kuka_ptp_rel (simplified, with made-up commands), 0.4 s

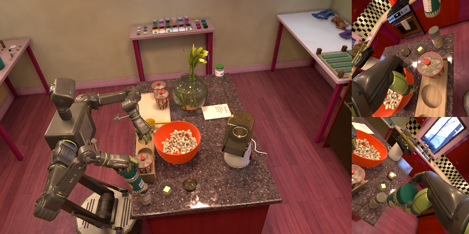R joints 126 84 -83 115 94 -82 18, 408 -363 1250, 21 0 -98, 95 25 20, 56, tips 15 10 124, 25 82 126, 6 81 125, -10 43 56, -22 41 51. L joints 86 18 -65 107 70 -85 38, 434 -55 1122, 0 -1 -100, -68 73 0, 22, tips 15 -21 124, 15 -72 125, 6 -44 74, -10 -40 66, -22 -39 60. Torso joints 451. Base. Camera 699 -1150 2267, -5 75 -66, 100 0 -7

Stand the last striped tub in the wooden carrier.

R: PTP_REL {A1 -0.42, A2 0.20, A3 0.24, A4 0.02, A5 -0.03, A6 0.15, A7 -0.17}
R: GRIP(41.4)
L: PTP_REL {A1 0.43, A2 13.76, A3 4.79, A4 4.26, A5 6.95, A6 -1.47, A7 -5.51}
L: GRIP(22.0)
SET_torso({t1 0.9})
